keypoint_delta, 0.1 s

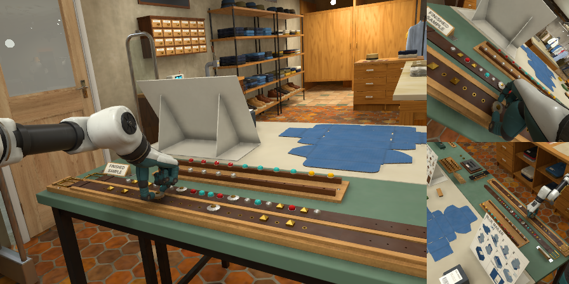R -159 314 700, 1 100 0, 52 0 86, 13, tips 17 27 107, 17 65 108, 7 44 63, -10 43 56, -22 42 51. Base. Camera 343, -3 27 96, 100 10 0

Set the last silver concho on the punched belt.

R500505500507501510494501489t500503498i501493497m500500500r500500500l500500500 B500500500
